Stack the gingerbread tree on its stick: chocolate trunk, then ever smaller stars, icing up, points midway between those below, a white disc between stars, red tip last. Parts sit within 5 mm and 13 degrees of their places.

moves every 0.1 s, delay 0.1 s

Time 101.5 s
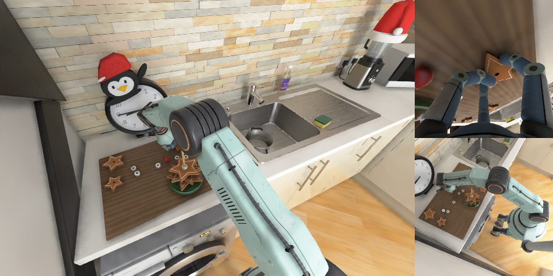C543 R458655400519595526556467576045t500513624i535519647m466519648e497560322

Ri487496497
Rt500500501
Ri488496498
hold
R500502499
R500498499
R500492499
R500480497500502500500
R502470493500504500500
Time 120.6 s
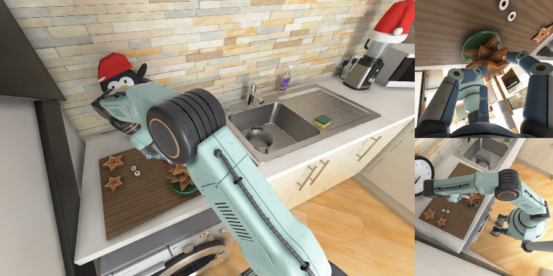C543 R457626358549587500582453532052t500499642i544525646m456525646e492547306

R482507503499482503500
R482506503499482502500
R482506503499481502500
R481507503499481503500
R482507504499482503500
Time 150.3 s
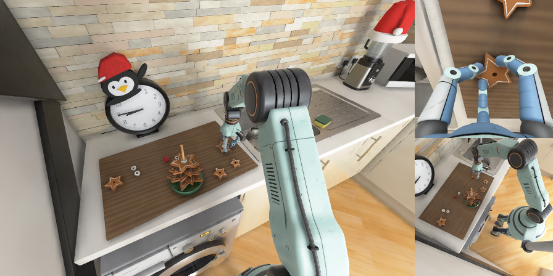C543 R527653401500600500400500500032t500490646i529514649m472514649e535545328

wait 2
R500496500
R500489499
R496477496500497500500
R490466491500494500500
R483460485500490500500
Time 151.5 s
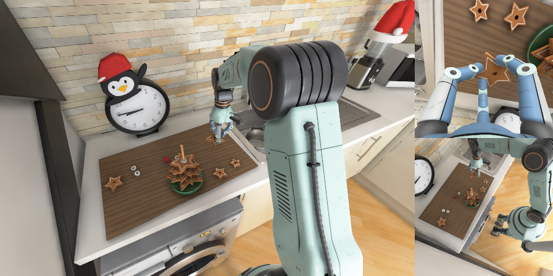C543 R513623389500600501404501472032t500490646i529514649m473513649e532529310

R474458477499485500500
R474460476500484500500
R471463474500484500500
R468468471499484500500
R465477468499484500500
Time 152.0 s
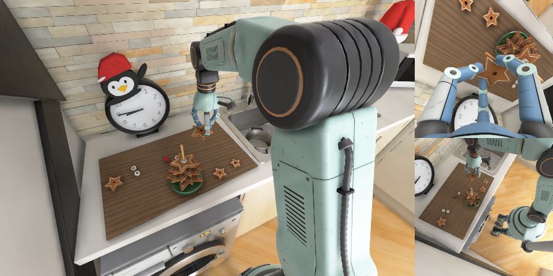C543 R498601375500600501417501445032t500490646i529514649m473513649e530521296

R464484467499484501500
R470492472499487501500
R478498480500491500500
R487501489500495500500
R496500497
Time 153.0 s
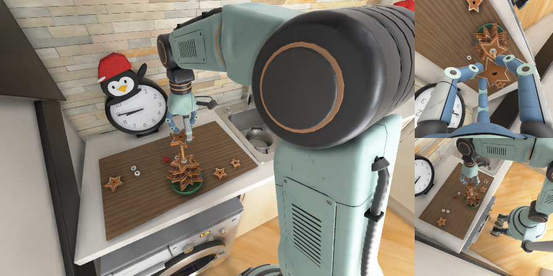C543 R482596360500600500432500426032t500490646i529514649m473513649e528518287

R500511493498499499500
R500512495
R501509498499500500500
R501508500
R500511500
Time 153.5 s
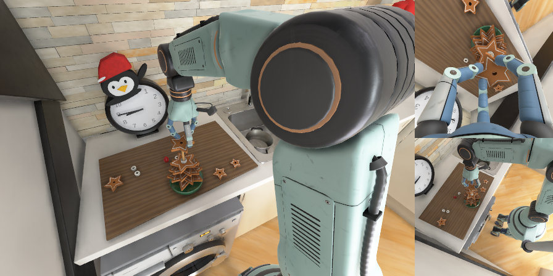C543 R482600358501600498433499426032t500490646i529514649m473513649e528518288

R500518500
R500526500
R500532500
R500532500
R500525500
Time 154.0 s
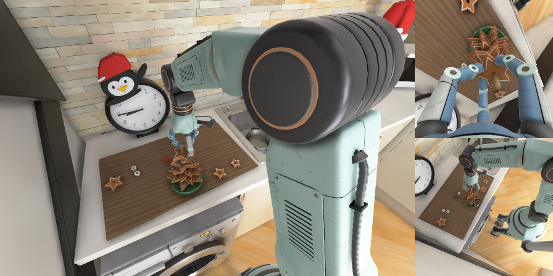C543 R482615358501600497433499426032t500490646i529514649m473513649e526520291

R500516500
R500507500
hold
hold
Rt500490500i509505500m490506500
Ri511506500
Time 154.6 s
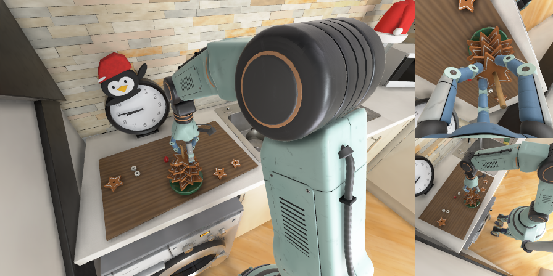C543 R482619358501600498433499426032t500490646i529514649m473513649e525521292

Rt500489500i511506500m489506500
Rt500492500i508506499m490506499
Ri501503498m497503498
Ri498502498m500502498
hold
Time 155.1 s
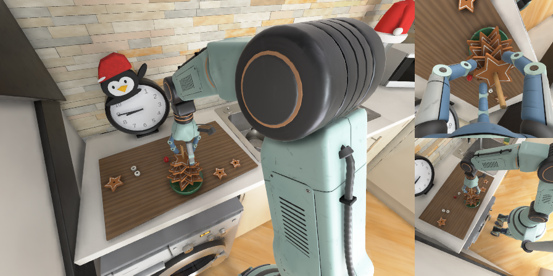C543 R482619358501600498433499426059t500476646i539521648m461521647e525521292

hold
hold
R500489500t500491495i490494485m510495486
R500477500t500493490
R500466500t500494487i491495488m509495488
R500461502500499500500t500501490i492496495m508495495
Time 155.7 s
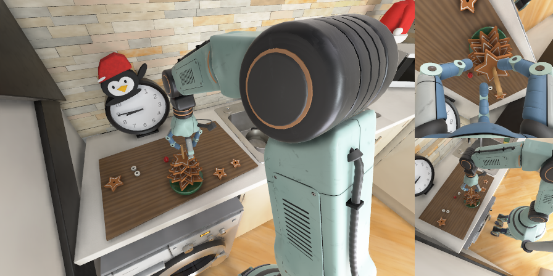C543 R482610358501600498433499426047t500469637i527516634m472516634e526519290

R500475510500494500500t500503495i497498499m503498499
R500494520500489500500t500504498i495497499m505497499
R500513528500485500500t500505500i497498500
R500523531500483500500t500498502i494497497m506497497
R500528531501482501500t500497501i498499500m502499500
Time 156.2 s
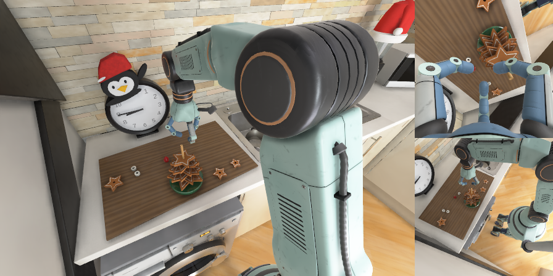C543 R482609369501600498450499413034t500474633i521512632m479512632e524523297

R499528529501482501500t500503499i497498499m503498499
R496528525501483501500t500510495i493496496m507496496
R493530521501483501500t500504498i498499499m502499499
R489531515501482500500t500500501i503502502m498501502
R486532511501482500500m495503503
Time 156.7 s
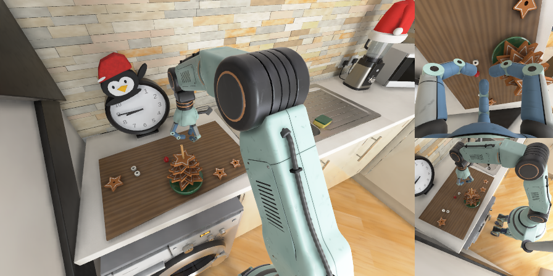C543 R479625381501600499482499402025t500477631i517510630m483510630e518533310

R483532506501483501500
R481533503501483501500
R478535500501482501500
R478535498501482501500
R481529498500485501500
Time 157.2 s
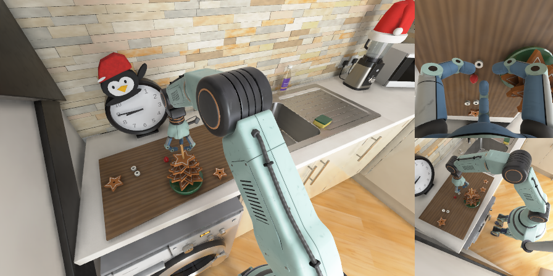C543 R468644383500600500516500401032t500476633i521512633m479512632e510542317

R485521498500489501500
R492512499501494500500
hold
R500500500
hold
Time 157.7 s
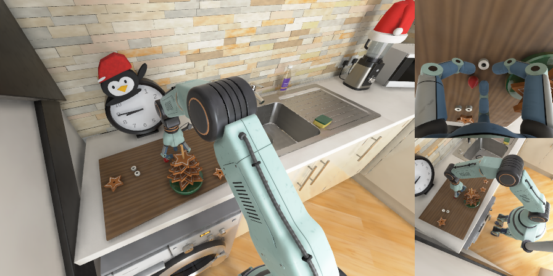C543 R464650382500600500526500403032t500476633i521512633m479512632e507546318

R500501500
R500509500
R500518501
R500520501
R500514500
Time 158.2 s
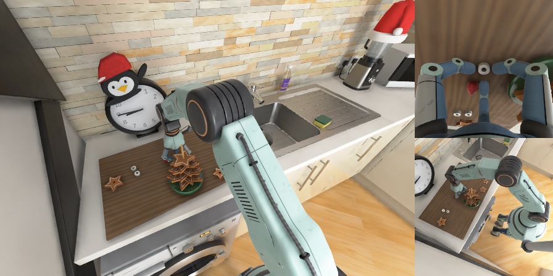C543 R464656382500600500526500403032t500476633i521512633m479512632e506548320

R500507499
hold
R500501500
hold
Rt500507500i495497500m504498500
hold
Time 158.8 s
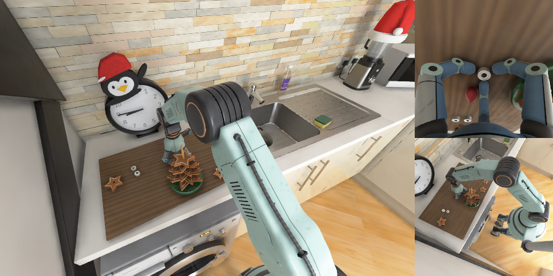C543 R464658382500600500526500403030t500477633i520512633m480512632e506549320

hold
Rt500504499i495497499m504497500
Rt500503500i495497500m504497501
Rt500503500m504497500
Rt500499499i499499499m501499499
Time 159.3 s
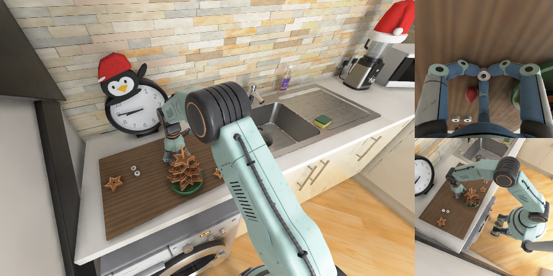C543 R464657382500600500526500403018t500484633i514508633m484509633e506549320

Rt500501497i496498496m504498496
hold
Rt500504498i495498497m505498497
Rt500503500m504498499
hold
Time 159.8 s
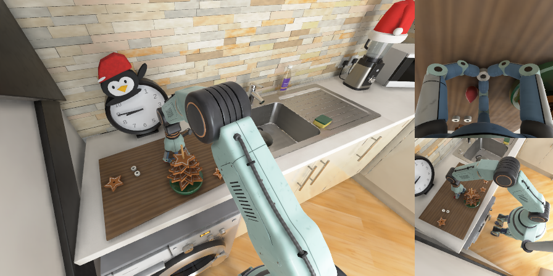C543 R464658382500600500526500403016t500484631i514508632m485508632e506549320

Rm504498498
Rm505498497
R500499500
R500495500
R500489500
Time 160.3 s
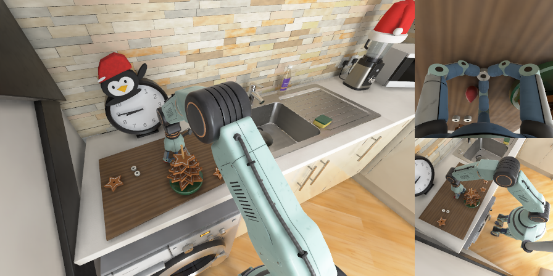C543 R464657382500600500526500403016t500484632i514508632m485508632e506549320

R501478499500501500500
R502468497500502500500
R503459493500505500500t500503498i497497498
R504453489499508500500
R505451488499509500500
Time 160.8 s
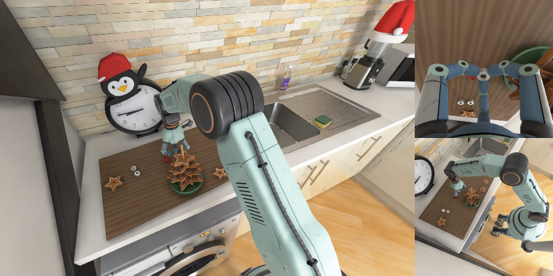C543 R466638380500600500518500402016t500484632i514507632m485508632e510539313

R506451488500509500500
R506452487500510500500
R507453486499510500500
R509456480499510500500
R512461474500511499500
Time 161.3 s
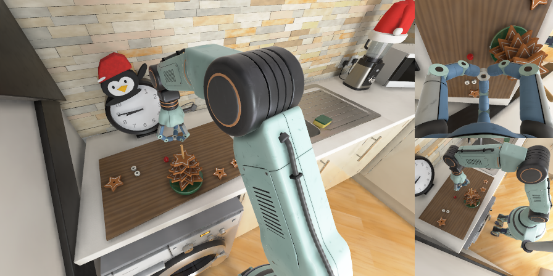C543 R469614373499600500502500400016t500484632i514507632m485509632e516530304

R516471466500511499500
R518481462499510500500
R516491467499508500500
R512497475499506499500i496499499m504497498
R506500487
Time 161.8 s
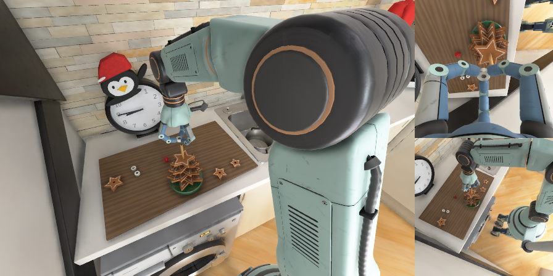C543 R478603355500600500483500402016t500484632i514507632m485508632e527518286

hold
hold
hold
R500501499
R501503499
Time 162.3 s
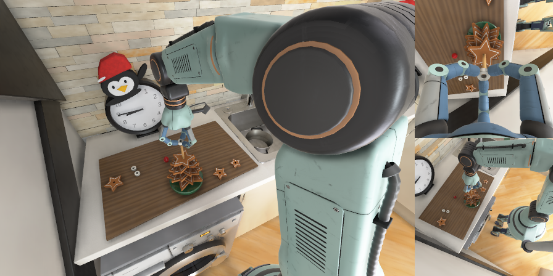C543 R478603353500600500482500402016t500484632i514508633m485508632e528517285

R501505500
R500506500
R500507500t500502499i496497497
R500509500
R500515500
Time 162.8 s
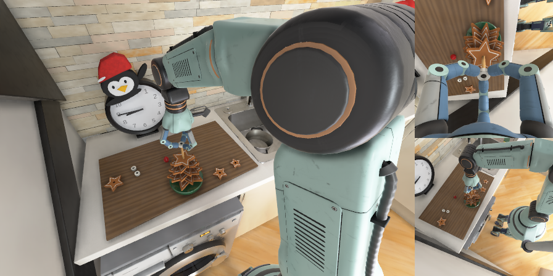C543 R479607353500600500482500402016t500484632i514507633m485508632e527518286

R500522500
R500527500
R500529500
R500523500
R500514500
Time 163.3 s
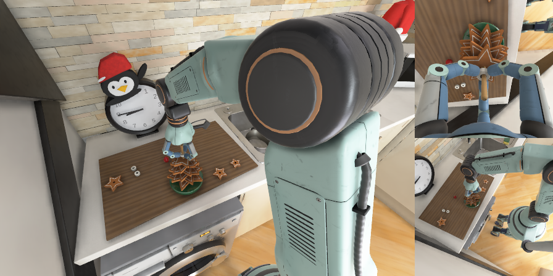C543 R479620353500600500482500402016t500484632i514507632m485508632e525519289

R500507500
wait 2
Rt500502499i497499499m504498498
Rt500501500i499500500m501499500
Rt500499500i501500500m499501500
Rt500497500i503501500m497502500
Rt500494500i504502500m496503500
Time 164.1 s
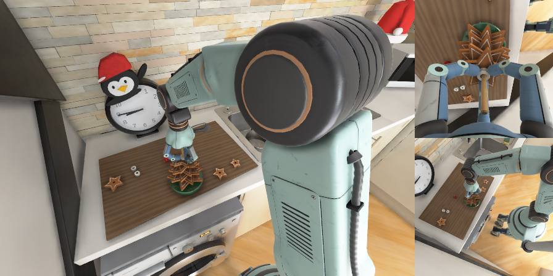C543 R478622353500600500482500402019t500482633i515508633m484509633e524520290

Rt500484500i514509499m486508500
Rt500486501i512508500m489506500
Rt500487501i509506500m490506500
Rt500492501m494504500
Rm496503500
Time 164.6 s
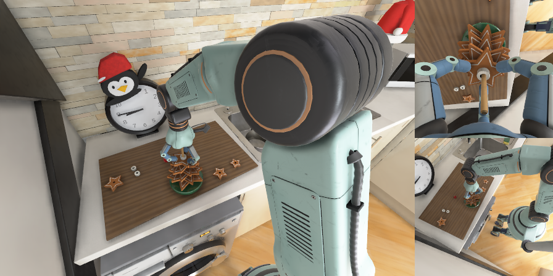C543 R478622353500600500482500402048t500467633i527515632m472516632e524520290

hold
Rt500500499m499501500
R500499500t500501499m502499500
R500490500t500502499m503498500
R500479500t500503500
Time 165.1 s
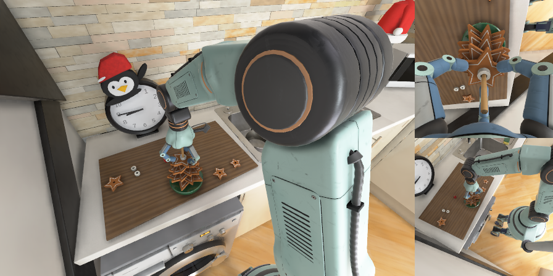C543 R479621353500600500482500402052t500464632i527516632m470517632e525520290

R500469500t500503500
R500463500t500503500
R500466500
R500475500
R500486500
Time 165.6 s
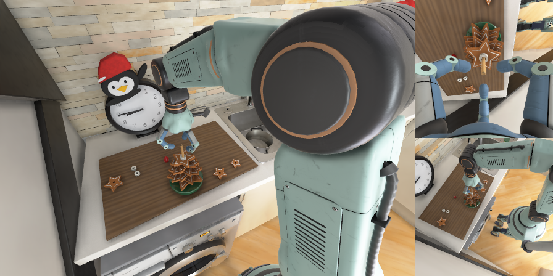C543 R479603353500600500482500402048t500468632i527516632m472516632e528517285

hold
hold
hold
R490507500500504500500
R479514500500508500500
R467520500500511500500
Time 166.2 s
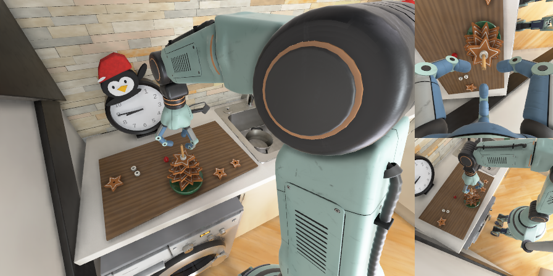C543 R477603353500600500480500402047t500468632i527516632m472516632e527517286

R459525500500514500500
R455528499500515500500
R454529499501516501500
R454528499501516501500
R454528499500516501500
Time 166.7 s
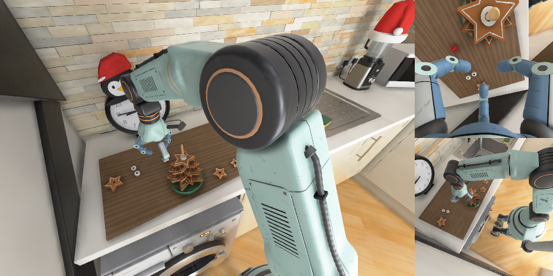C543 R453618352500600500453500412047t500468632i527516632m472516632e510528296

R454528500500516500500
R454529500500516500500
R455529500500516501500
R455528499501516501500
R455528499501516501500
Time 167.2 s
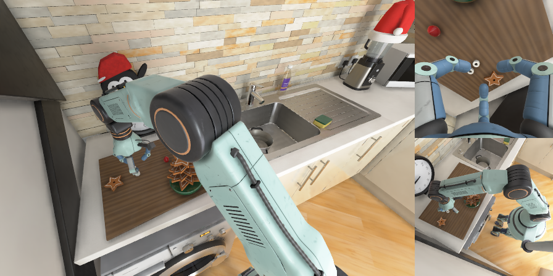C543 R431632352501600499431500428047t500468632i527516632m472516632e496540302

R456527500500515501500
R464523500500513501500
R475516500500509501500
R487508500
R496502500501501500500
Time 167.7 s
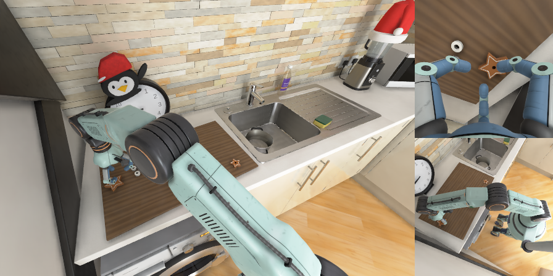C543 R410645351500600500415500447047t500468632i527516632m472516632e481559305

hold
R500500500500500500500
hold
hold
Rt500506502i494497503m506497503
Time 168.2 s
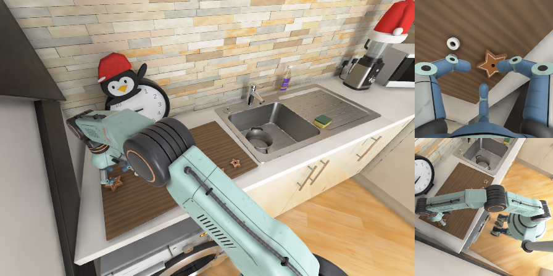C543 R409646351500600500414500448047t500468632i527516632m472516632e480561305

Rt500507506i496498503m504498503
Rt500506507i498499503m503498503
Rt500508505i502501504m499501504
Rt500511502i503502504m497501504
Rt500513500i503502504m497502504
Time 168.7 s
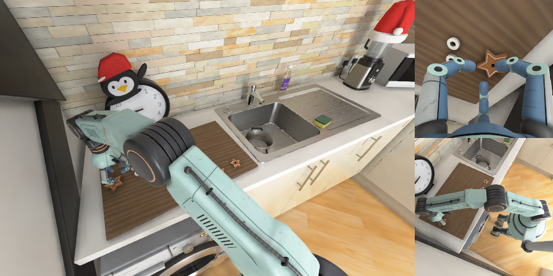C543 R409646351500600500414500448038t500477639i526515637m475515637e480561305

Rt500515498i504502503m496502503
Rt500515496i504502503m496502503
Rt500511497i504502503m496502503
Rt500505500i504502503m496502503
Rt500499504i504502503m496502503
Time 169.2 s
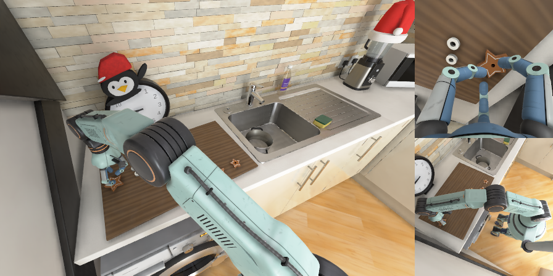C543 R409646351500600500414500448034t500498637i532518643m468518643e480561305

Rt500496507i504502503m496503503
Rt500494508i504502503m496503503
Rt500494506i503502502m497502502
hold
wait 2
R501510500
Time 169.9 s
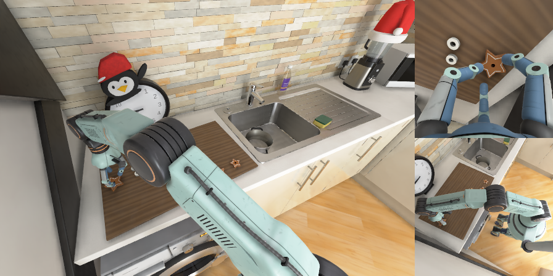C543 R409646351500600500414500448047t500490646i537521647m463521646e480561305

R502519500
R501519500
R500513500
R500507500
hold
